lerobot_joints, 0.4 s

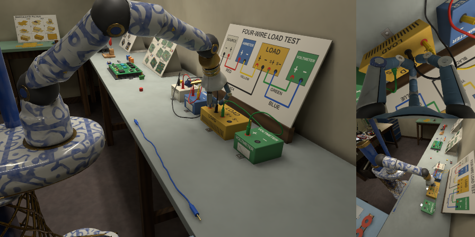R joints 48 49 57 88 -35 43 -21, 653 -50 98, 35 23 -91, 76 50 42, 11, tips 0 -13 128, 14 0 139, -13 0 139. Torso joints 513. Base. Camera 137 -855 474, 36 83 -43, 92 -40 0
{"j1.pos": 47.6, "j2.pos": 49.4, "j3.pos": 57.1, "j4.pos": 88.0, "j5.pos": -34.9, "j6.pos": 43.4, "j7.pos": -20.6, "grip.pos": 7, "thumb_x.pos": 0.0, "thumb_y.pos": -13.0, "thumb_z.pos": 127.7, "index_x.pos": 13.6, "index_y.pos": 0.2, "index_z.pos": 139.2, "middle_x.pos": -13.4, "middle_y.pos": -0.1, "middle_z.pos": 139.5, "t1.pos": 513.3, "forward.pos": 0.0, "left.pos": 0.0, "turn_left.pos": 0.0}

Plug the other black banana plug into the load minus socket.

{"j1.pos": 47.5, "j2.pos": 49.4, "j3.pos": 57.0, "j4.pos": 87.9, "j5.pos": -34.9, "j6.pos": 43.4, "j7.pos": -20.6, "grip.pos": 14, "thumb_x.pos": 0.0, "thumb_y.pos": -14.0, "thumb_z.pos": 127.7, "index_x.pos": 16.9, "index_y.pos": 7.6, "index_z.pos": 144.9, "middle_x.pos": -17.8, "middle_y.pos": 7.0, "middle_z.pos": 145.2, "t1.pos": 513.2, "forward.pos": 0.1, "left.pos": 0.0, "turn_left.pos": 0.0}
